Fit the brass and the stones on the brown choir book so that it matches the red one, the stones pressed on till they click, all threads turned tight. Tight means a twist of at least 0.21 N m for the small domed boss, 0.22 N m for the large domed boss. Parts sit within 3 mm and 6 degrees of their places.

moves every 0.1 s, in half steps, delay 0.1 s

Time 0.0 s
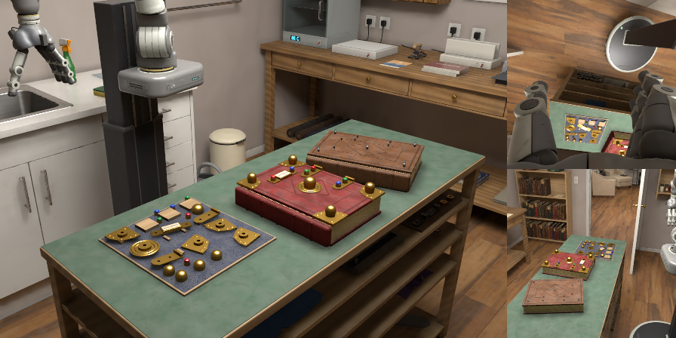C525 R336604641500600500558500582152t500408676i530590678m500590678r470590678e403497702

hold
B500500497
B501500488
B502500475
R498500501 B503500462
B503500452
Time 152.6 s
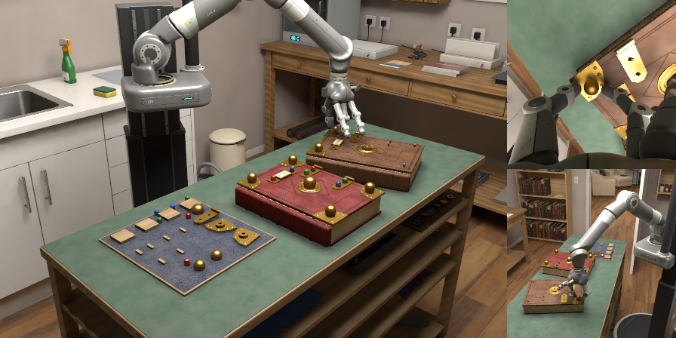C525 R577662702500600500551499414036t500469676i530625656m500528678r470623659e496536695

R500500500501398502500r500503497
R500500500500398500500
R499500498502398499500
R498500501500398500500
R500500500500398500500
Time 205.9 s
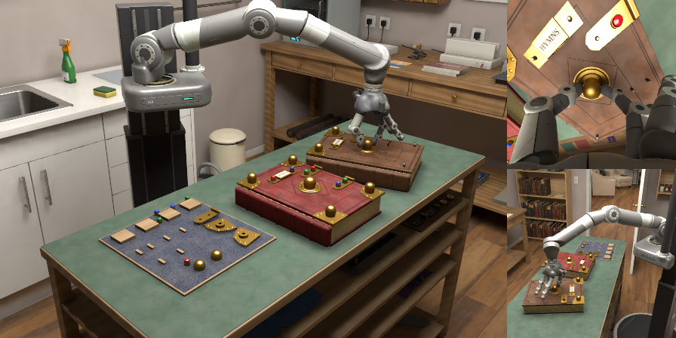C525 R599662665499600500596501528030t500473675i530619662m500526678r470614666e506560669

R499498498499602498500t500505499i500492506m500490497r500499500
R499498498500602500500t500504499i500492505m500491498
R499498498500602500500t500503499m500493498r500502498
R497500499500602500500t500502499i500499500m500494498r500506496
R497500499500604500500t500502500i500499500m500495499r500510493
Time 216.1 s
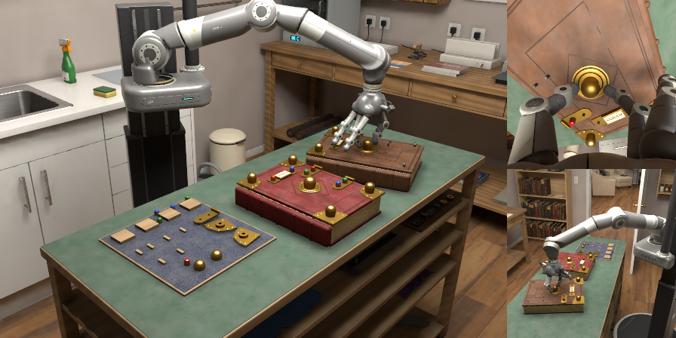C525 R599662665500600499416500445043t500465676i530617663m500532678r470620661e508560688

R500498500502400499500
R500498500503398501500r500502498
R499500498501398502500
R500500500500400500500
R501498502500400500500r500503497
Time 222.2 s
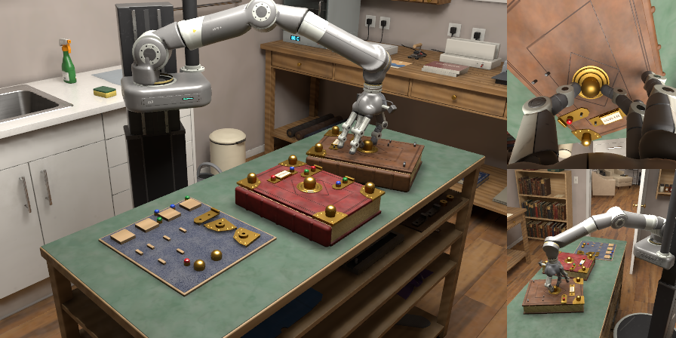C525 R599662665500600500415500447036t500468676i530595677m500528678r470595676e508560687

Ri500510495m500502500r500510495
Ri500517491m500502500r500517491
Ri500522486r500517490
R500500500500498500500i500518487r500516489
R500500500498490501500m500501500r500513490
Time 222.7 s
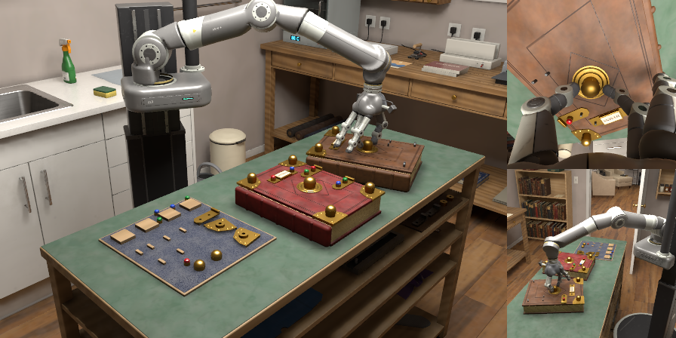C525 R599662665500600500415500447041t500466676i530613666m500531678r470611667e508560687

R500500500497484503500i500508494r500510493
R500500500497480503500r500506495
R500502500497480503500i500503497r500503497
hold
Rr500505496
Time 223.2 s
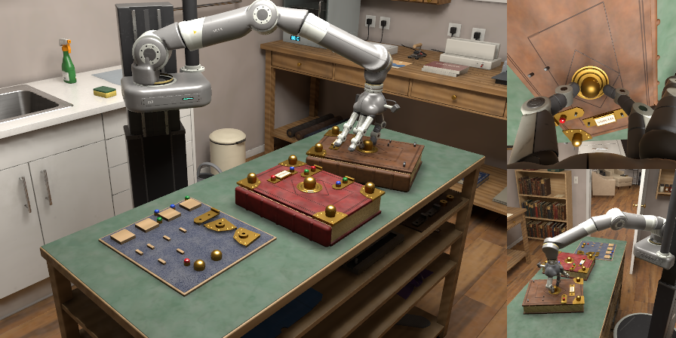C525 R599662665498600498424497435042t500466676i530624658m500531678r470620661e509562687

Rr500505496
hold
Rt500506499m500495500
hold
Rt500506500m500495500
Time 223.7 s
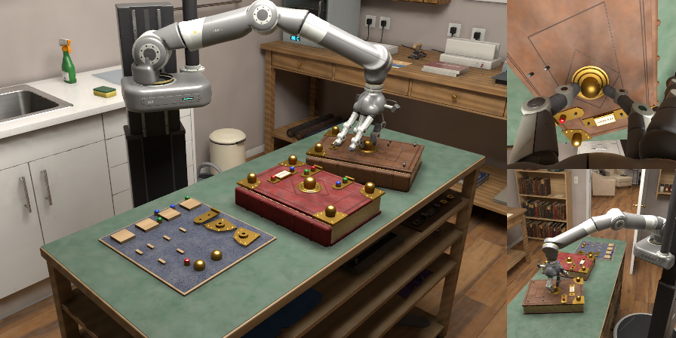C525 R599662665498600498424497435038t500468676i530624657m500529678r470624657e509562687

Rt500501500m500499500
Rt500510497i500497503m500487496r500498501
Rt500523491i500495504m500467485r500495504
Rt500535484i500493506m500452473r500493506
Rt500535483i500492506m500452472r500492506
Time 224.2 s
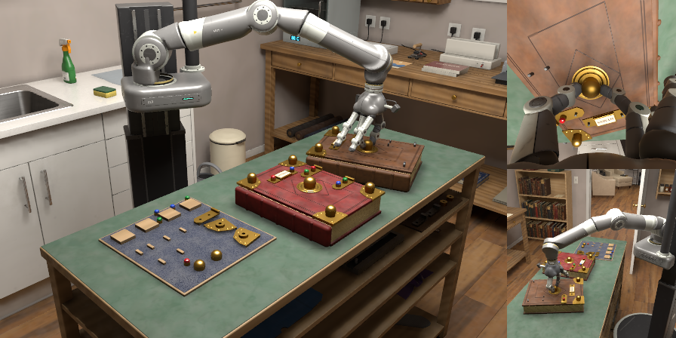C525 R599663665498600498424497435029t500471676i530621660m500524677r470621660e509562687

R499496498500502500500t500536483i500492506m500451472r500492506
R499496498500510500500i500492506r500492506
R499496498500526500500i500492505r500492505
R499496498500556500500i500492505r500492505
R499496498500580500500i500492505r500492505
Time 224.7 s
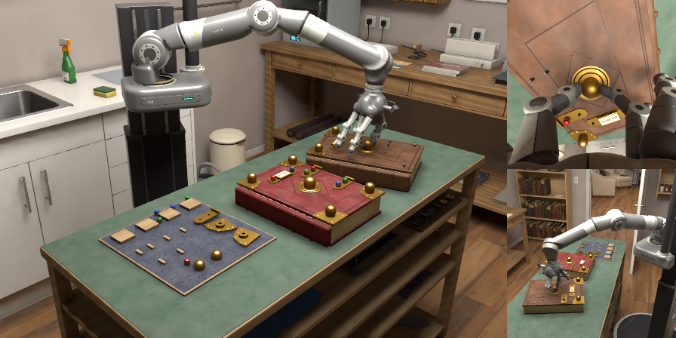C525 R599663665497600498415497447028t500472675i530609668m500524677r470609669e509563687

R499496498499590498500i500492505r500492505
R499496498499584498500i500492504r500492505
R499496498500550500500i500492504r500494503
hold
R497496499500502500500
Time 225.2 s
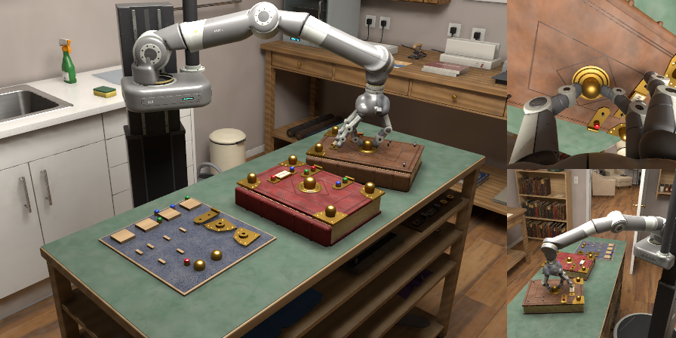C525 R599663665497600500400497508028t500472675i530597675m500524677r470598675e510565689

Ri500498501r500498500
R497496499500506500500
R497496499500530500500
R497496499500546500500
R497496499500532500500
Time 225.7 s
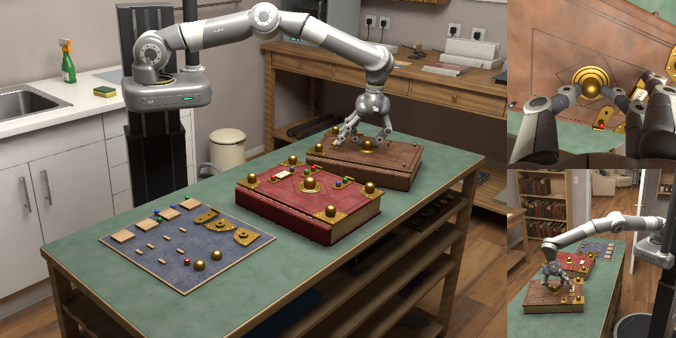C525 R599663665497600501403497523028t500472675i530595676m500524677r470595676e510566689

R497496499500512500500
hold
hold
R497496499500528500500
R497496499500550500500
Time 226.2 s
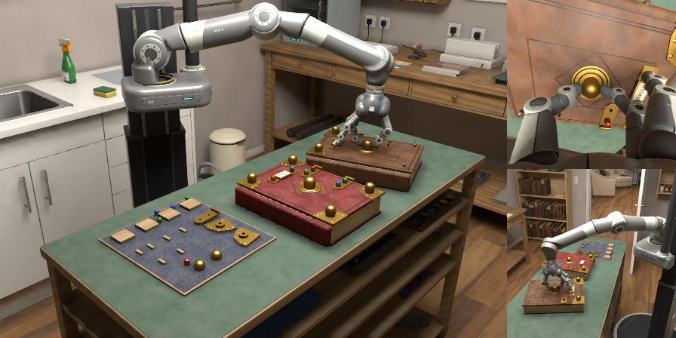C525 R599663665497600501406496535028t500472675i530595676m500524677r470595676e510566690

R497496499500536500500
hold
hold
R497496499498512501500
R497496499498524501500e499508522
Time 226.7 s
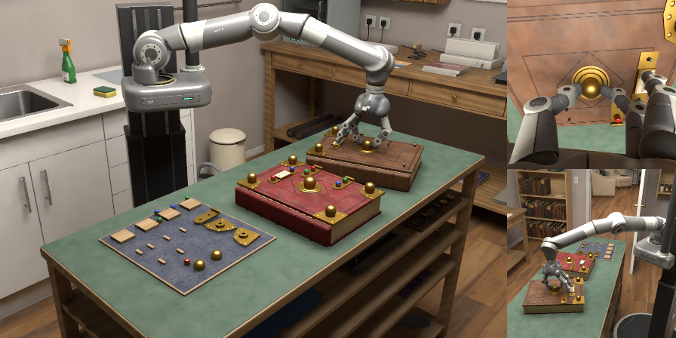C525 R599663665497600502416496555028t500472675i530595676m500524677r470595676e510567691

R497496499500528500500e503522537
R495496498500528500500e505534545
R497496499499522498500e502530542
R497496499499512498500
hold
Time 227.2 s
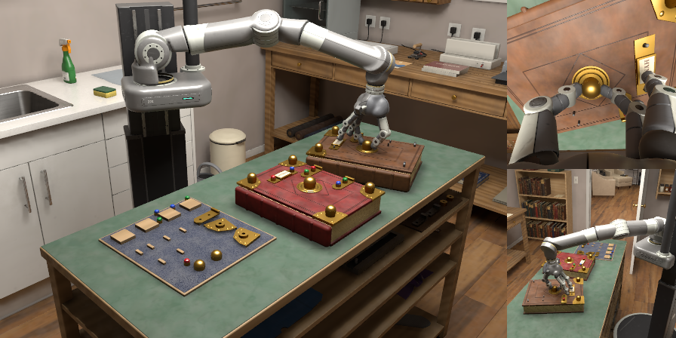C525 R600663665498600502431497572028t500472675i530595676m500524677r470595676e511573699

hold
Rt500520493m500470488
Rt500502500m500497500
Rt500499500m500501500
Rt500498500m500502500
Rt500497499m500502499
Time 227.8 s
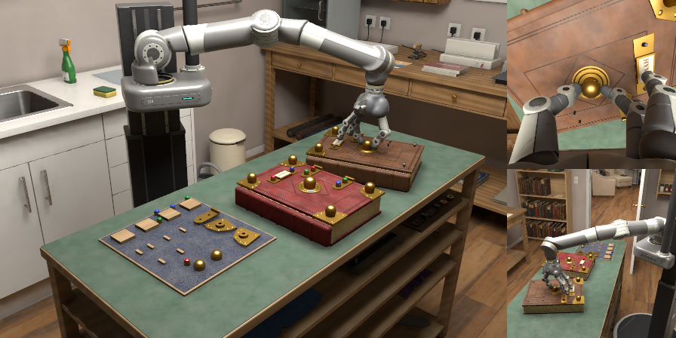C525 R599662665498600502432497573033t500470676i530595676m500526678r470595676e511573699

R498498501
hold
Ri500504498m500502500r500504498
R500500500500482500500t500499501i500516491m500503501r500514492
R500500500500444500500i500520489r500517491
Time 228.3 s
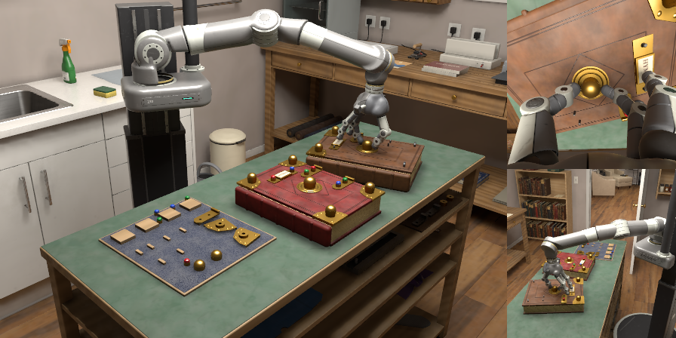C525 R599662665498600502430497572037t500468675i530597675m500528677r470597675e511573700

R500500500500416500500i500519488m500502501r500520487
R499498498500406500500i500514489r500516489
R499498498500406500500i500509492m500501500
R498498501500406500500i500507494r500507495
R498500501500406500500e498492501
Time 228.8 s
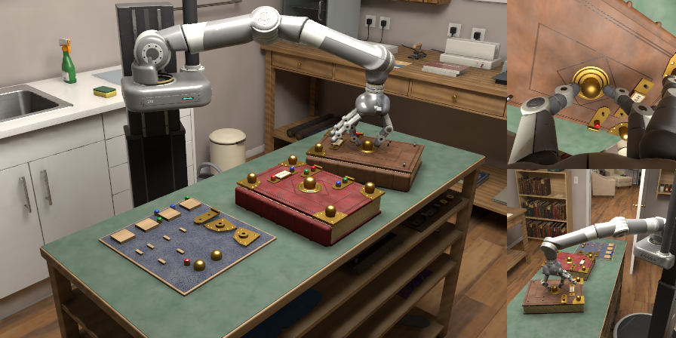C525 R599662665497600500400497499041t500467676i530622659m500531678r470622659e511571697

R500498500500406500500
R502498499500426500500
R499498498500464500500
R497500499500490500500
hold
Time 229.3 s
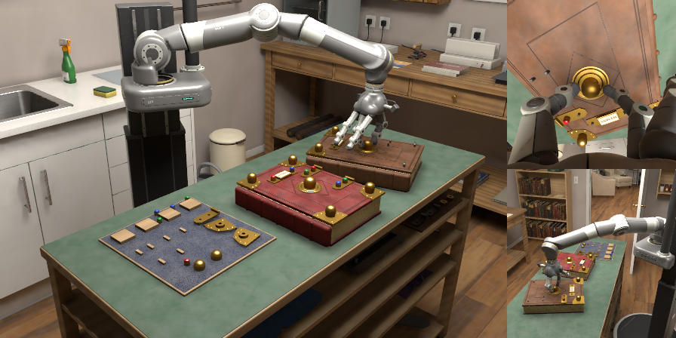C525 R599662665498600498419497441041t500467676i530625657m500531678r470625657e510568696

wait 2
Rt500503500m500497500
Rt500505500m500495500
Rt500505500
Rt500505500m500496500
Rt500505498m500493498
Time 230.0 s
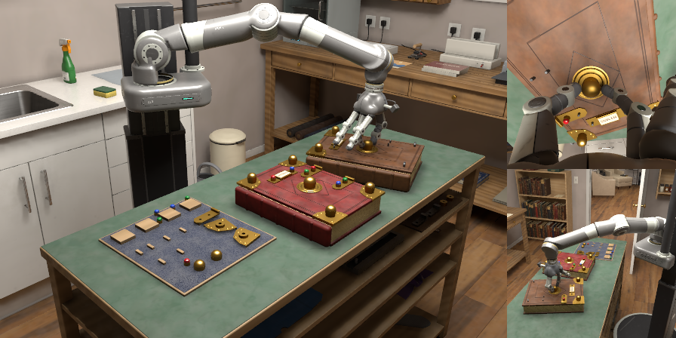C525 R599662665498600498419497441034t500470676i530625657m500527678r470625657e510568696

Rt500518493i500495505m500473489r500497503
Rt500530486i500493506m500456477r500493506
Rt500535484i500493506m500451472r500492507
R500498500500502500500t500535484i500492506m500451472r500492506
R500498500500510500500i500492506r500492506
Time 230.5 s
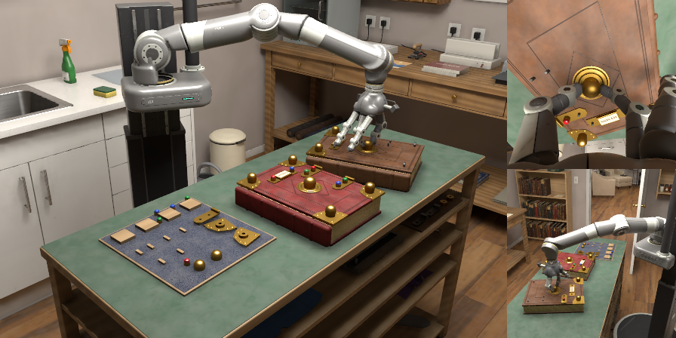C525 R599662665498600498419497441028t500473675i530618663m500524677r470618663e510568696

R499498498500520500500i500492506r500492506
R499498498500544500500t500534484i500492505r500492505
R499498498500568500500i500492505r500494504
R497498499500578500500i500493504m500452473
R497498499500576500500i500493504r500496502
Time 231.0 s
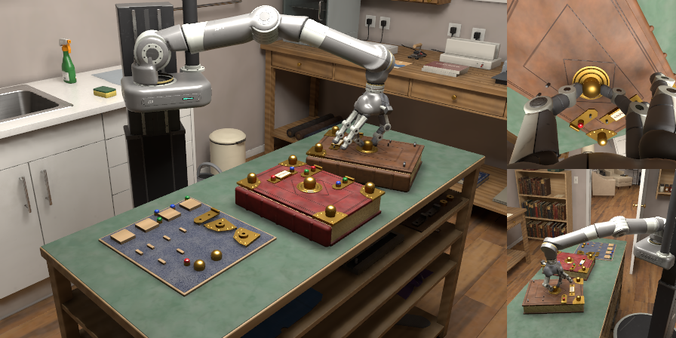C525 R599662665497600499403497478028t500473675i530606671m500524677r470607671e510570696

R497498499500550500500
Ri500495502
R497498499500504500500r500496502
Ri500497501r500496502
R497498499500502500500i500496501r500496502
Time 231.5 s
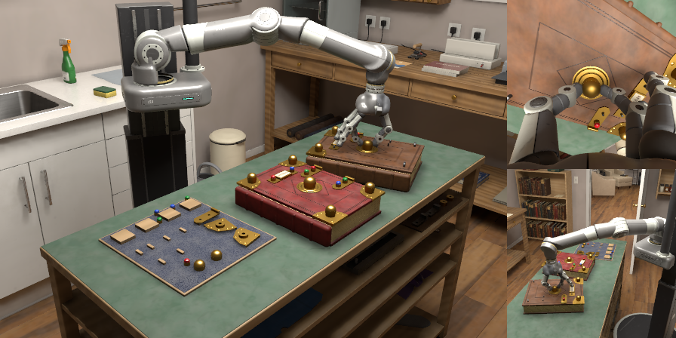C525 R599662665497600500400497507028t500473675i530598675m500524677r470601674e511571697

R497498499500524500500
R497498499498546501500i500498501r500497501
R497498499498536501500
R497498499500514500500t500533485r500497501
hold
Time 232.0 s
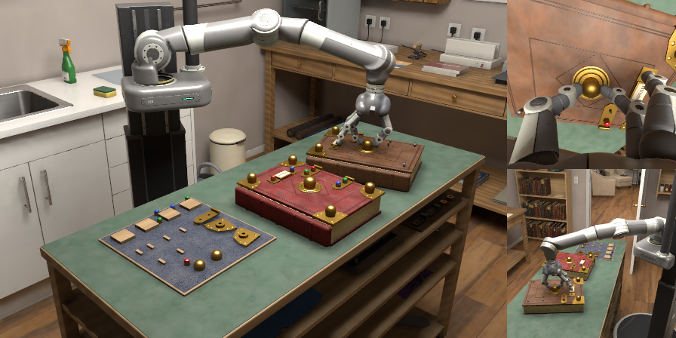C525 R599662665496600500405496531028t500473675i530595676m500524677r470596676e511572698

hold
R497498499500526500500
R497498499500550500500
R497498499500538500500
hold
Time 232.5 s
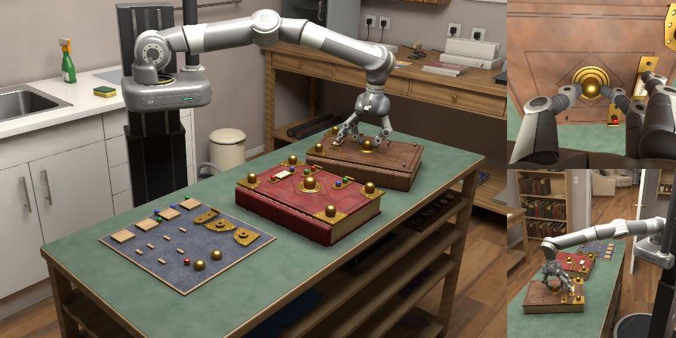C525 R599662665497600502414496551028t500473675i530594676m500524677r470595676e511573698

hold
R497498499500528500500
R497498499500550500500
R497498499500538500500
hold
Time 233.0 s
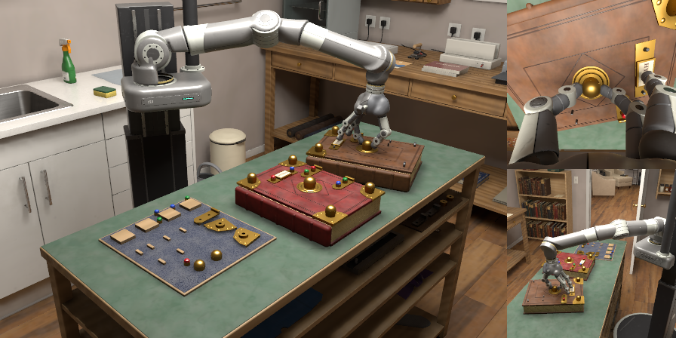C525 R599662665497600502428496570028t500473675i530594676m500524677r470595676e511573698

hold
Rt500526489m500463482
Rt500509498m500486496
Rt500499500m500501500
Rt500498500m500502500
Rt500497500m500503500
Rt500497500
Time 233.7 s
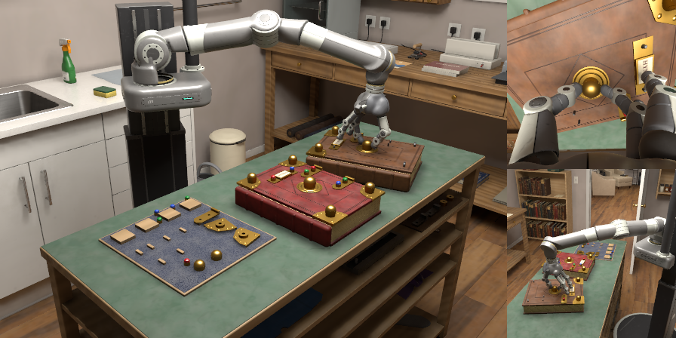C525 R599662665497600502430496572032t500471675i530594676m500527677r470595676e511573699

Rm500502500
hold
R500500500500494500500t500499500i500514493m500502500r500513493
R500500500500460500500t500499500i500517491m500502500r500519489
R500500500500426500500t500499500i500517490r500520488
R500498500500410500500t500499500i500516489r500517488
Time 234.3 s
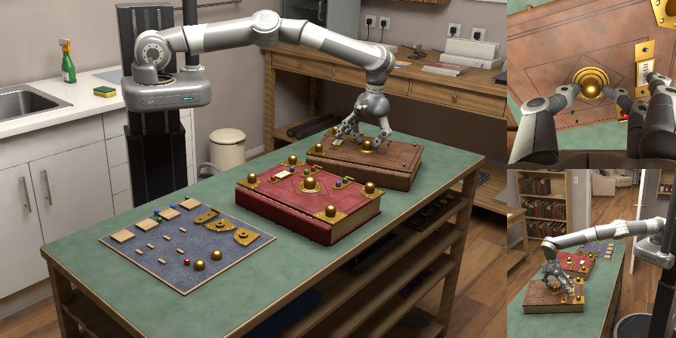C525 R599662665497600502422496562038t500468676i530605671m500530678r470605671e511573698

R498500501500406500500i500514490m500501500r500511491
R499500503500406500500t500499500i500510492r500507494e498490501
R498500501500408500500r500504497
R500500500500408500500i500503497
R499500498500414500500i500502498
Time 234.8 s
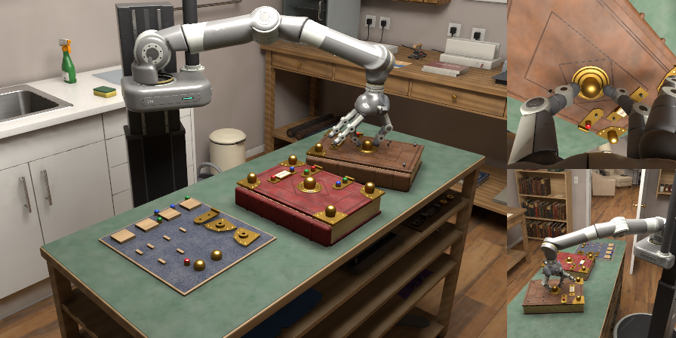C525 R599662665496600499402496480041t500467676i530623659m500531678r470624657e510570697

R500498500500448500500i500502498
R498498501500482500500i500503497
hold
R500500500
hold
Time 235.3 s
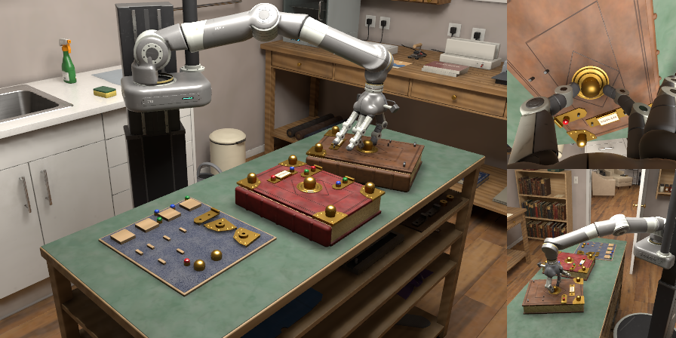C525 R599662665497600497419496441041t500467676i530622659m500531678r470624657e510568696

Rt500504500i500502498m500497500
Rm500496500
Rt500504500
Rt500504500i500503497m500496500
Rt500499500m500496500
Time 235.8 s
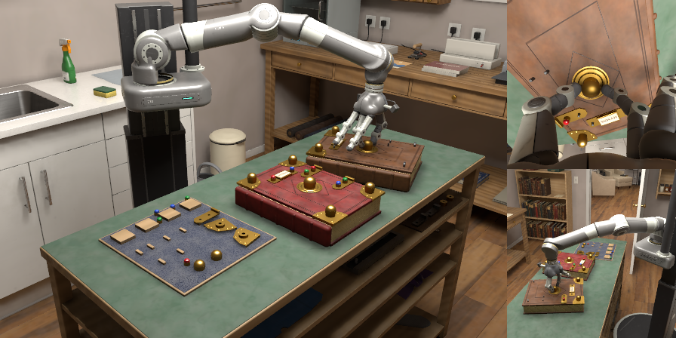C525 R599662665497600497419496442035t500469676i530621660m500528678r470624657e510568696

Rt500501500m500500501
Rt500513496i500502498m500481494r500498501
Rt500527489i500499501m500463482r500495504
R500500500500502500500t500536483i500495504m500451471r500493506
R500498500500510500500i500493505r500492506
R500498500500522500500t500535484i500492506m500451471r500492506
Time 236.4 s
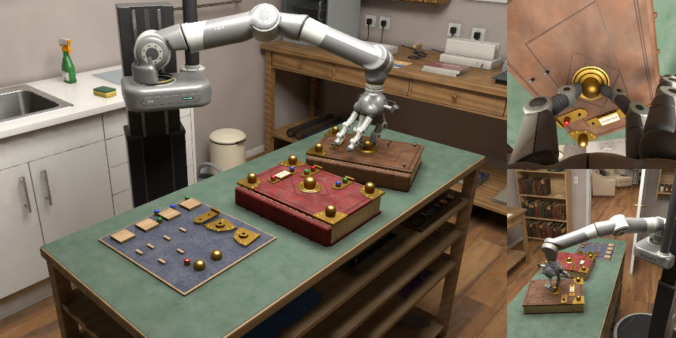C525 R599662665497600497418496443028t500473675i530617664m500524677r470619662e510568696

R498498501500548500500i500492505r500492506
R497498499500570500500i500492505r500492505
R499498498500580500500i500493504r500492505
R500498494499576498500i500493504m500451472r500492505
R500500489497550499500i500493504r500492505
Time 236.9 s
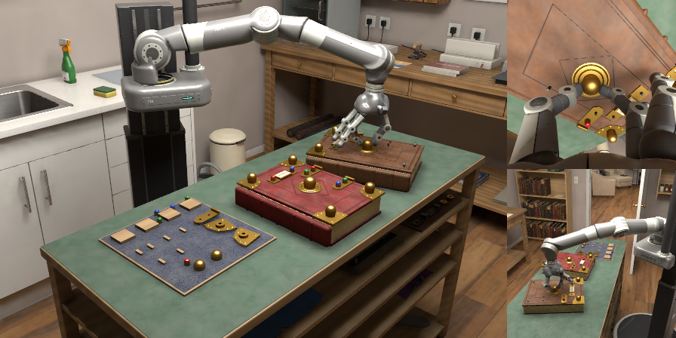C525 R599662667496600500400496493024t500474674i530605671m500522676r470606671e511571697

Ri500494503m500455475r500493504
R499500479t500531486i500496502m500457477r500496502
Rt500530486i500497501m500459478
R497500480499506498500t500529487i500497501m500461480r500498500
R499500479497530499500t500528488i500497501r500498501
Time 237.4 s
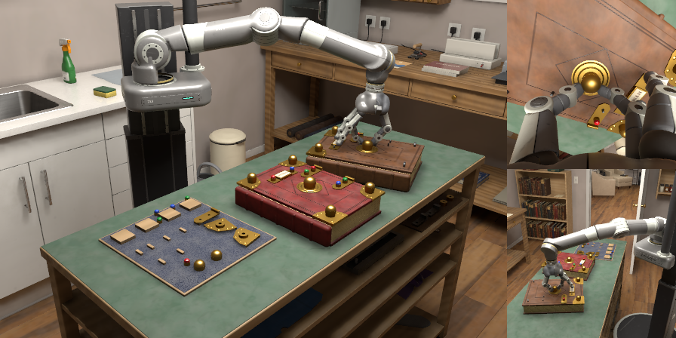C525 R599662668496600501400496507023t500474674i530597675m500521675r470599675e511572697

R499500479497550499500i500498501m500462481r500497501
R496500476497538499500r500497501
R494500477t500525489m500466483
R493500475496504501500t500523491i500499500m500470486
Rt500520492m500473488
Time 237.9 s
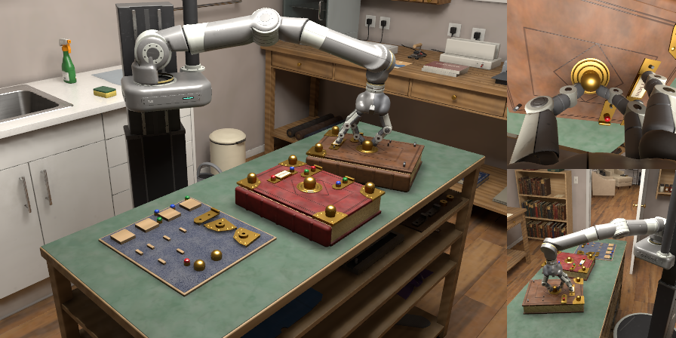C525 R600662669497600502405496531019t500475674i530595676m500518675r470594676e511572698

Rt500519493m500475489
Rt500514495m500482493
Rt500505499m500493498
Rt500499500m500501500
Rt500498500m500501500
Rt500497499m500501499
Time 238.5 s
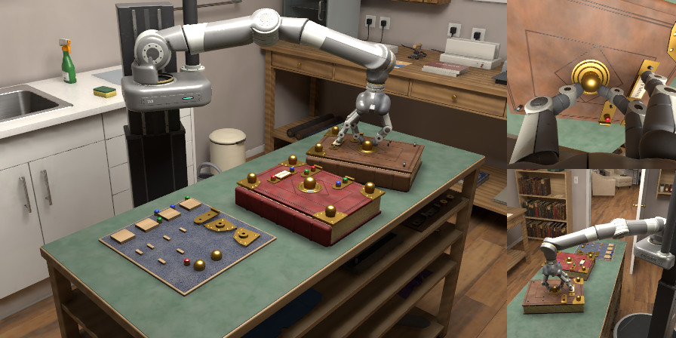C525 R600662667496600502405496532026t500473675i530594676m500522676r470594676e511572697

Rt500498499m500500499
Rt500495500i500514493m500505500r500514493
R501502502t500494501i500520489m500507501r500517491
Rt500494501m500508502r500517490
Rt500498501i500516489m500504502r500516489
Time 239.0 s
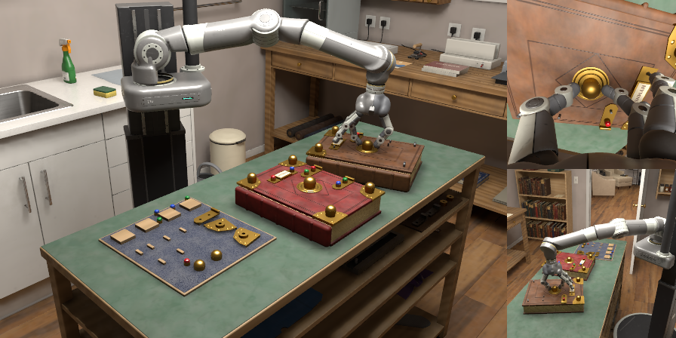C525 R599662665496600501405496532040t500466675i530609669m500530677r470608670e511572697

Ri500512491m500501501r500514490
Ri500509493r500510492
R499498498500494500500i500505496
R499498496499472498500r500502498
R499498498499448498500i500501499e501494504
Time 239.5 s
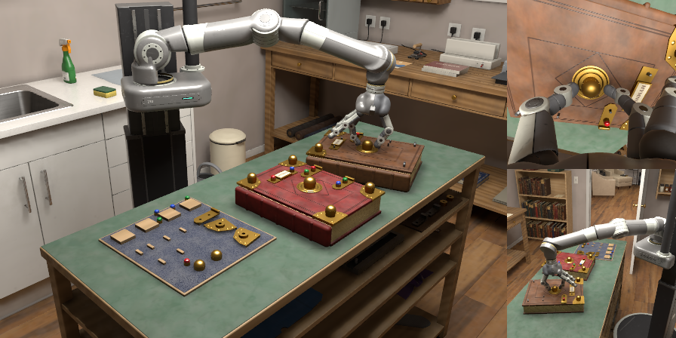C525 R599662665496600500404496527044t500465676i530624658m500533678r470623658e511572697

R498498501500436500500r500501499
R498500501500438500500
R499500498500462500500i500502498
hold
hold
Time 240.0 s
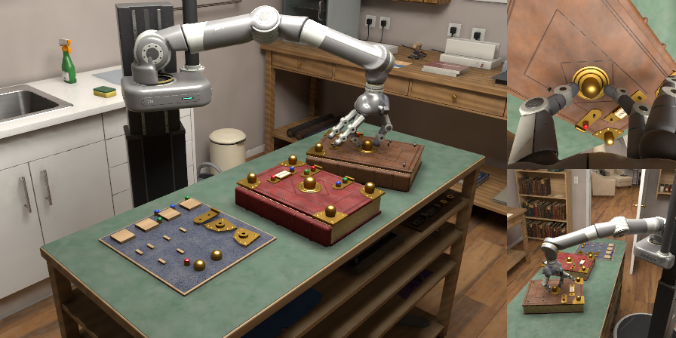C525 R599662665497600499402497482044t500465676i530623659m500533678r470624657e510570697

hold
hold
Rt500504500i500502498m500495500
Rt500505500
Rt500505500m500495500
Rt500505500m500495500
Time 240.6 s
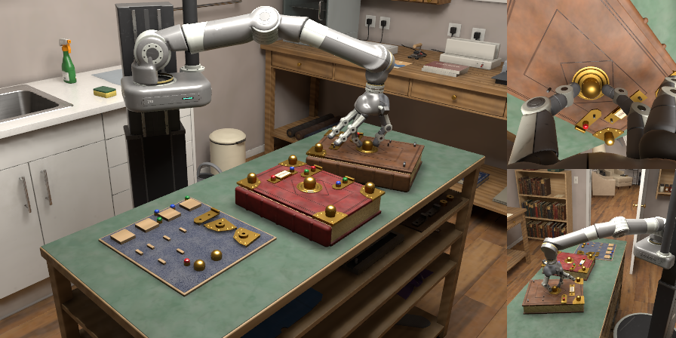C525 R599662665497600499402496482037t500468676i530622659m500529678r470624657e511570697

Rt500505500m500495500
Rt500507498i500502498m500490497r500499501
Rt500520493i500499501m500470487r500494505
Rt500531486i500495504m500455475r500493506
R500498500500502500500t500530487i500492506m500457477r500492506
R500498500500510500500i500491507m500457478r500492506
